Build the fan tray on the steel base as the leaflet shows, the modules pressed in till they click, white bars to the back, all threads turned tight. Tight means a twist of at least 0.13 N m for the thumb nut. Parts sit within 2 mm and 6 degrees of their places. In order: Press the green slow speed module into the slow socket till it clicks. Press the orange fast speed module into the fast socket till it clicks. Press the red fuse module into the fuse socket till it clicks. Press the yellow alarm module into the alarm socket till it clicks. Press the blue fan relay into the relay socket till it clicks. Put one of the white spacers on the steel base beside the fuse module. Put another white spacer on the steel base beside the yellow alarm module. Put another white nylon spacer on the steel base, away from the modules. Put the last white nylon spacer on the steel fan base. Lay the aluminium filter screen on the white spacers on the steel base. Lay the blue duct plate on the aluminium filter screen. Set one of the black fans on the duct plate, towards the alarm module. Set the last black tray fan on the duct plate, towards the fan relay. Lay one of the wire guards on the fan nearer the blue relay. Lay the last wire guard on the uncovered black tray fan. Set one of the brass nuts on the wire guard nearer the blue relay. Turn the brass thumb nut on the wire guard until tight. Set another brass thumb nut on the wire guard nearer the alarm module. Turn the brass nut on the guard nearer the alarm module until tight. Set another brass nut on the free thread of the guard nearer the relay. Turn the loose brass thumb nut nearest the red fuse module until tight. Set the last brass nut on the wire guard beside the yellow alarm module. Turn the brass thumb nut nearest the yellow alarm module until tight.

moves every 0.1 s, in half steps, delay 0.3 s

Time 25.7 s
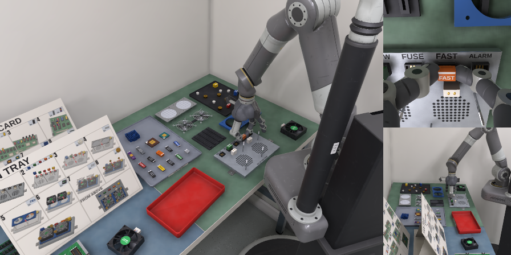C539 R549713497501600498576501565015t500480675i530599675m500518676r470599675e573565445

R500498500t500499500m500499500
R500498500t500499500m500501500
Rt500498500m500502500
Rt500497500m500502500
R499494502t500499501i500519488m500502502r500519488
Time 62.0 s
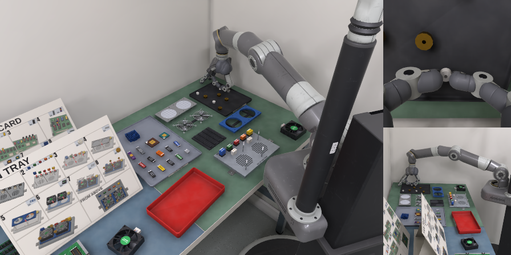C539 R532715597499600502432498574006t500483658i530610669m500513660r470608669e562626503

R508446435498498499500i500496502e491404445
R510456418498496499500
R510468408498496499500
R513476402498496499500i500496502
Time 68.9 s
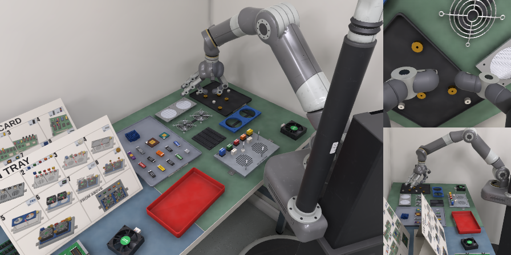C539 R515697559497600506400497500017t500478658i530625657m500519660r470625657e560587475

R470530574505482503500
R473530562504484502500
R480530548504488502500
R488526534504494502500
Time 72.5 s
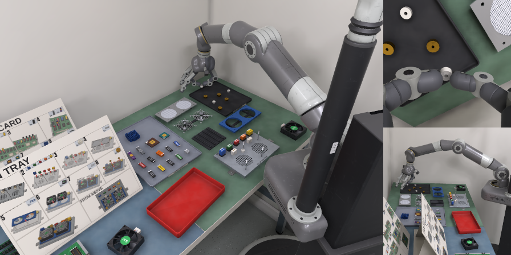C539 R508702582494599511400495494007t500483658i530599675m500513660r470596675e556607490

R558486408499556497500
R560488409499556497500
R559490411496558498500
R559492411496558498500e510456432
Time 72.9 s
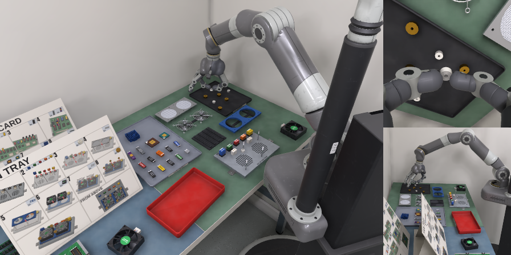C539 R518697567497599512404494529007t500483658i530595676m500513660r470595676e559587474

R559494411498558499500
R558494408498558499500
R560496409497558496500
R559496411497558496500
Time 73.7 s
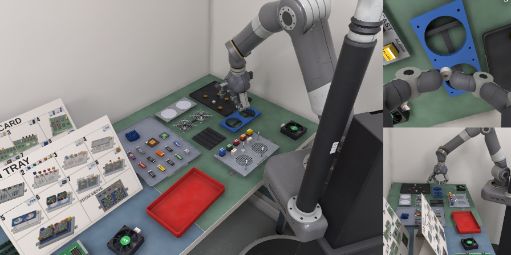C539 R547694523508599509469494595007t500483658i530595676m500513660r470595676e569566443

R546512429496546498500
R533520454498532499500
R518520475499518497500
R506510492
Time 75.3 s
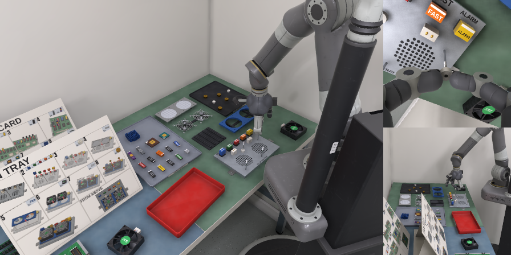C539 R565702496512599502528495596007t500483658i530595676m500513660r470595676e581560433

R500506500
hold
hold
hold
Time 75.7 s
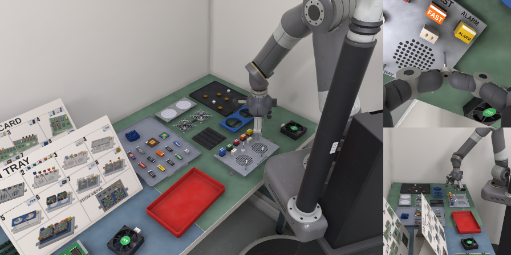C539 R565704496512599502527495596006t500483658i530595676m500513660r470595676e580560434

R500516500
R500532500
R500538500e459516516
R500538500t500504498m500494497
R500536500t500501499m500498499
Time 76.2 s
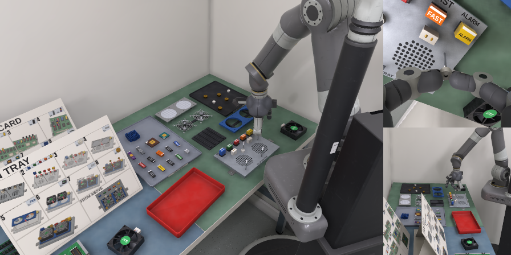C539 R565704496512599502527495596006t500483658i530595676m500513660r470595676e578561435

R500530500t500499500m500501500
R502516501t500498500m500502500
Rt500496500m500504500
Rt500498500i500512494m500504500r500512494
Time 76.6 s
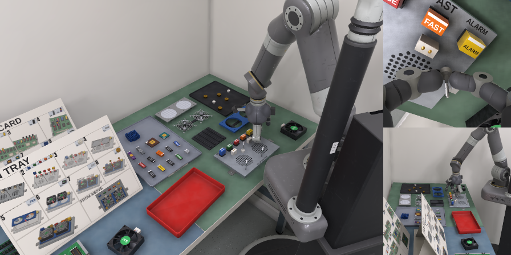C539 R565714496512599502527495596006t500483658i530595676m500513660r470595676e569565439

R500496500i500520489m500503500r500517491
R500476500r500517490
R500452500t500498500i500514490m500503500r500516489
R500430509500496500500i500511492r500513490
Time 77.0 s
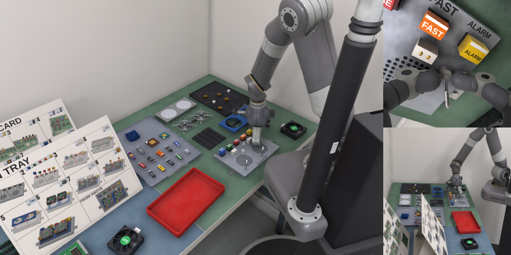C539 R565716496512599502527495596012t500480658i530597675m500516660r470597675e568565441

R500420524500490500500i500509493r500510492
R499434559500474500500i500506495r500506495
R499458592502460501500i500503497
R493480609501456503500
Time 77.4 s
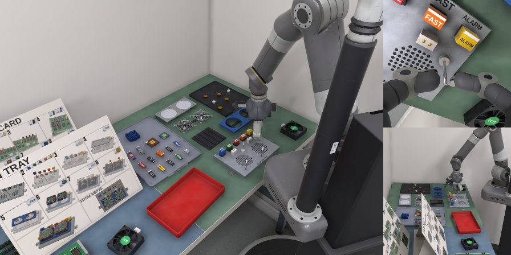C539 R565708496511599502527495596015t500480658i530616664m500518660r470616664e576561435

R489496612501456503500r500501499
R488504611501456503500
R482508613503458504500
R479512611503462504500e470540574
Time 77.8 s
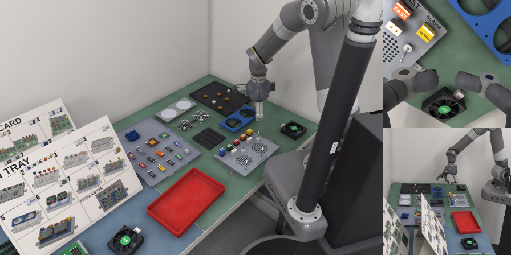C539 R564696512509599506505494600018t500478658i530624657m500520660r470624657e577562439

R475514610503464504500e473546576
R471516608503464504500e481548577
R471516608503466504500
R467518608502468505500
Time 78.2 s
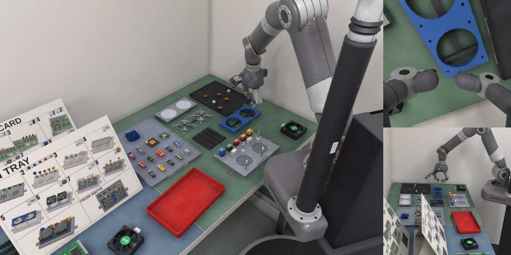C539 R561697537505600508472494596018t500478658i530624657m500520660r470624657e569570456

R465520607502470505500
R463522607501470503500
R462524604501470503500
R465528594503474504500
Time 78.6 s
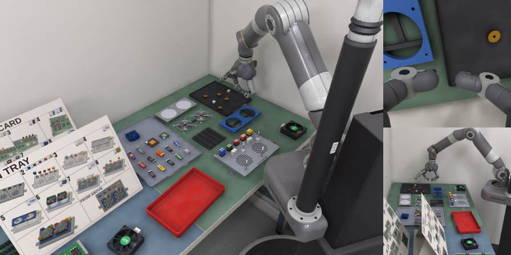C539 R555700561501600509447493585018t500478658i530624657m500520660r470624657e566582474

R472528579503478504500
R478526556503484504500
R485524537501490503500
R492512518
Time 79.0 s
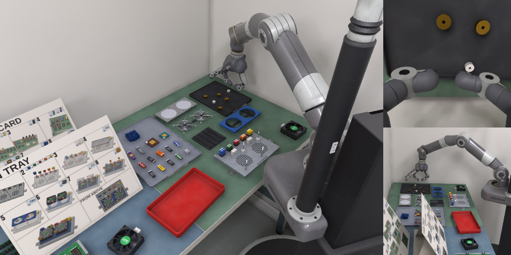C539 R546706587497600507428493569018t500478658i530624657m500520660r470624657e566601492

R497504505
hold
hold
R500514500
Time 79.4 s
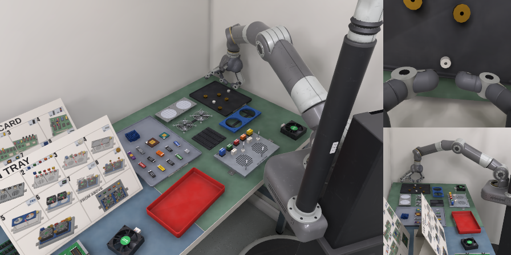C539 R543711596495600507422492562018t500478658i530624657m500520660r470624657e567612499

R500528500
R500534500
R500530500t500504500m500496500
R500520500t500505500m500495500
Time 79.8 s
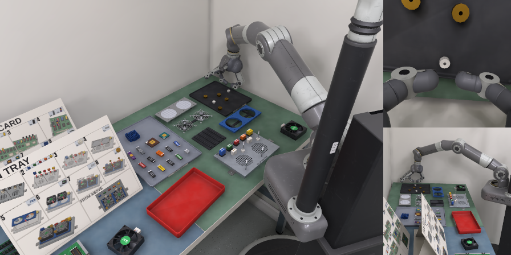C539 R543712596495600507422491562018t500478658i530624657m500520660r470624657e567612500

R500510500m500495500
Rt500504500m500495500
Rt500503500m500495500
Rt500500501m500498500
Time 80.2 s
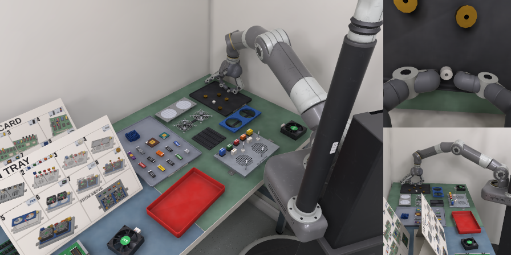C539 R543718596495600507422491562013t500481658i530624657m500517660r470624657e567615501

Rt500500499i500499501m500498498r500499501
Rt500501498i500497503m500496497r500496503
Rt500502498i500495504r500495505
Rt500504498i500493506m500494498r500493505
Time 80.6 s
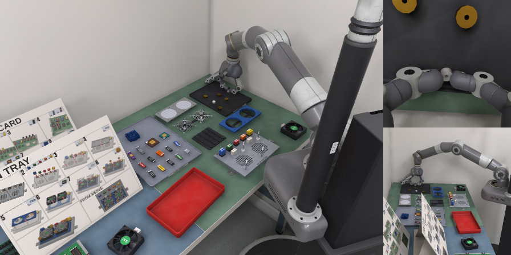C539 R543719596495600508422491562007t500483658i530624657m500513661r470624657e567615501

R500498500i500492506m500493497r500492506
R500492500t500505498i500492506r500492506
R500482500i500492505m500492496r500492505
R502468496i500492505r500492505
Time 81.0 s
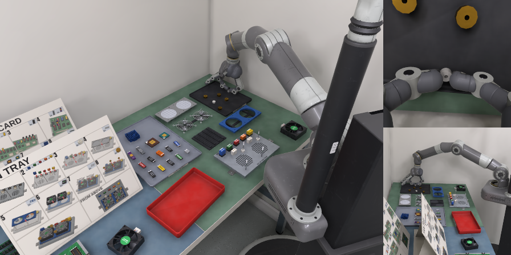C539 R543719596495600507422491562007t500483658i530621660m500513660r470621660e567615501

R502458492500504500500i500492505r500492505
R501450478500514500500i500492505r500493504e489460473
R502446463500524500500i500492504r500493504
R502444444500534500500i500492504r500493504
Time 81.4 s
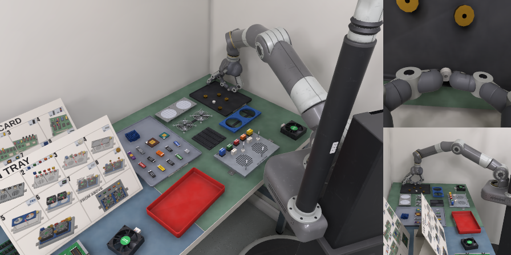C539 R543716596495600508422491562006t500483658i530611667m500513660r470611667e567613500

R508446426500546500500i500493504r500494503
R508452413498554499500r500494503
R507460406498558499500
R507466406498562499500
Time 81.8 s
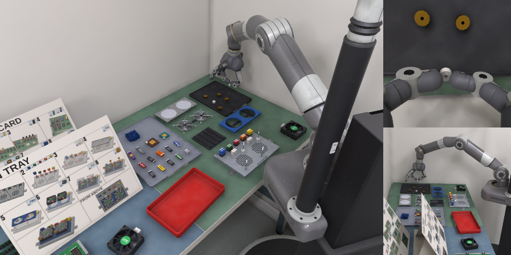C539 R543703588496600509435490575006t500483658i530600673m500513660r470601673e565600491

R509470405498562499500i500498501r500498501
R509472405498560499500
R507476404498560499500e487460419
R507478404496562498500e491466421
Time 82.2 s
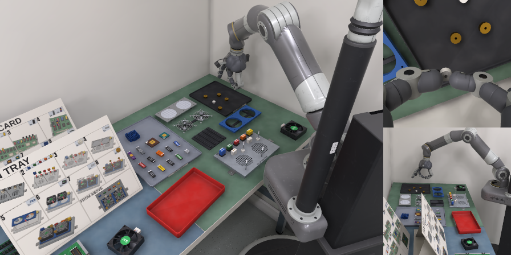C539 R545694568499599510474490596006t500483658i530596676m500513660r470596675e561584472

R507478406496560498500
R508478411499558497500
R508480417499554497500
R505484434496542498500
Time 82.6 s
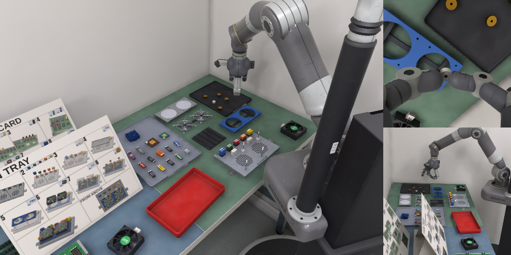C539 R547688546503600509521490597006t500483658i530595676m500513660r470595676e560574454

R502490453496530498500
R502494477498516499500
hold
hold
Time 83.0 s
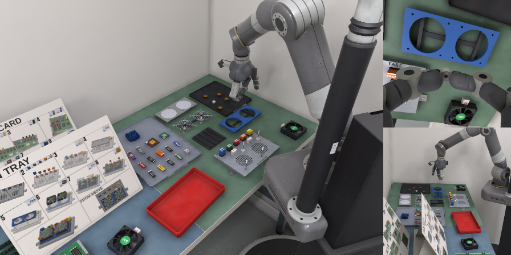C539 R548684528507600507557491582006t500483658i530595676m500513660r470595676e564567440

hold
B499500500
R500500500 B490500500
B475500500
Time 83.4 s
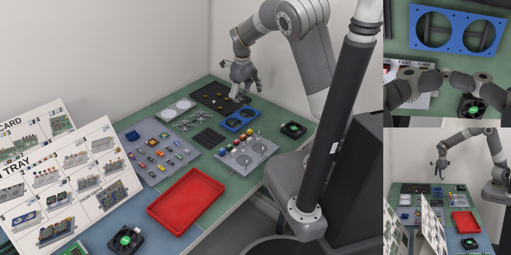C539 R549683525507600506563491577006t500483658i530595676m500513660r470595676e565566438

B462500500
B456500499
B459500499
B471500500
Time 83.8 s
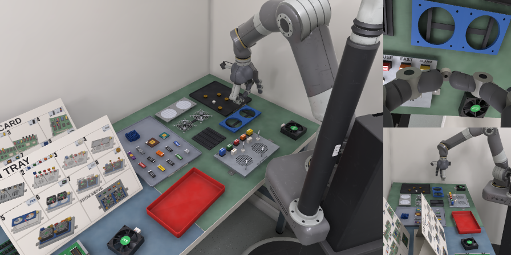C539 R550684521508600505563491577006t500483658i530595676m500513660r470595676e566566433

hold
hold
hold
hold
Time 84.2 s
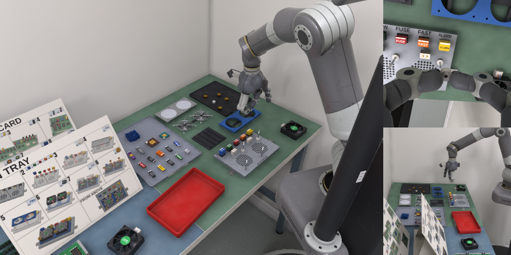C539 R555683503507600506563491577006t500483658i530595676m500513660r470595676e571566416

Rt500506497m500493497
hold
hold
hold
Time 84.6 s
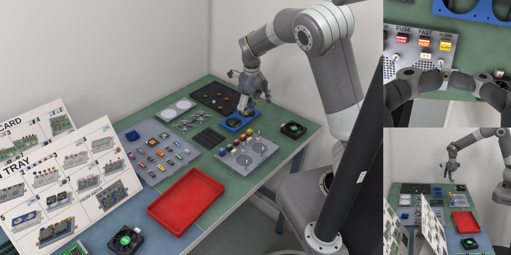C539 R555683504507600506563491577006t500483658i530595676m500513660r470595676e571566416

R507508481500512500500
R511518461500526500500
R516524441500538500500
R521526431500548500500
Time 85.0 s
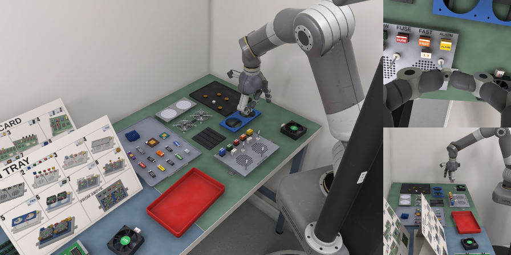C539 R555683504507600505563491577006t500484658i530595676m500513661r470595676e571566416

R522528424500552500500
R523528422500552500500
R522528424498550499500
R521526432498546499500
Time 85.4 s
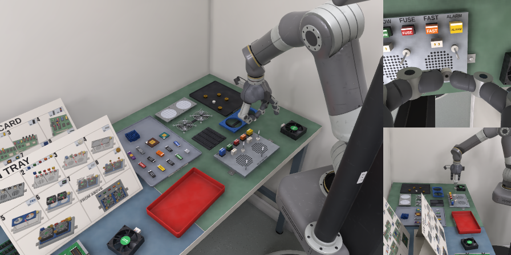C539 R558687494508600504579491561006t500484658i530595676m500513661r470595676e574564410

R516524452500534500500e503498479
R511522467498522499500e491502487
R504512482498512499500
Rt500505497m500491495
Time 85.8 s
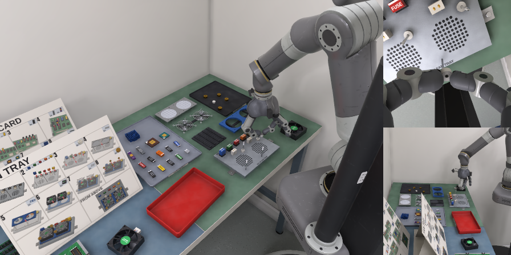C539 R563694477509600500596491526006t500484658i530595676m500513661r470595676e579561404

hold
hold
R499510502
R499520502
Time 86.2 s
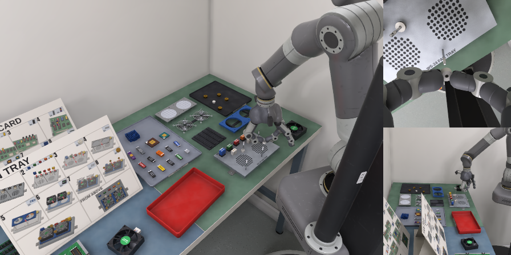C539 R564697471509600498599491511006t500484658i530595676m500513661r470595676e579562402

R500520500
R500514500
R500510500
R500508500
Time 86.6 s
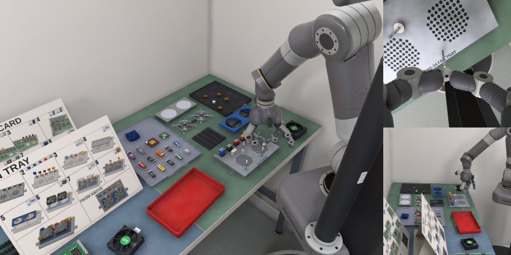C539 R564699471509600498599491511006t500484658i530595676m500513661r470595676e576563403

R500506500
R500506500
R500506500
R500506500
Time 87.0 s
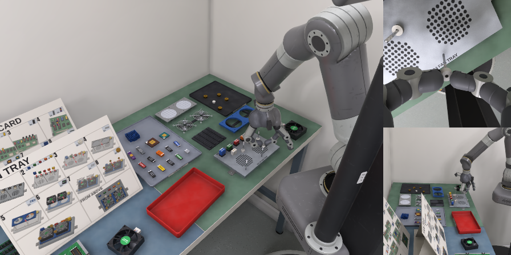C539 R564702471509600498599491511006t500484658i530595676m500513661r470595676e573564404

hold
hold
hold
R500516500
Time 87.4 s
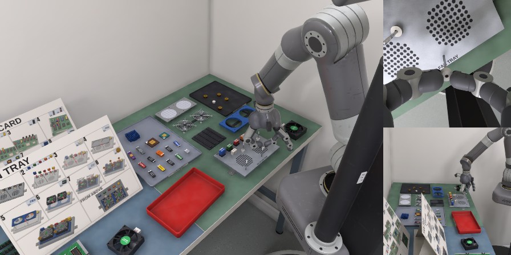C539 R564704471509600498599491511006t500484658i530595676m500513661r470595676e572564404

R500532500
R502538501
R502538501t500503498m500493496
R500534500t500501499m500498499
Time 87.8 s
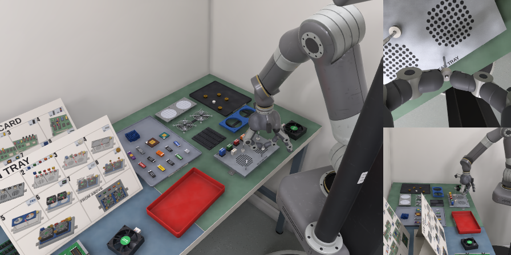C539 R564706471509600498599491511006t500484658i530595676m500513661r470595676e570565405

R500530500t500499500m500501500
R500518500t500498500m500503500
Rt500496500m500504500
Rt500497500i500512494m500504500r500512494
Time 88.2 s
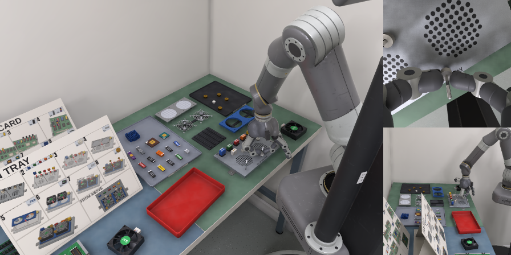C539 R564714471509600498599491511006t500483658i530595676m500513661r470595676e564569409

R501494498i500519489r500517491
R500474500i500523486m500501499r500517490
R499450502t500498500i500516489m500502499r500516489
R492432516i500511491r500513490
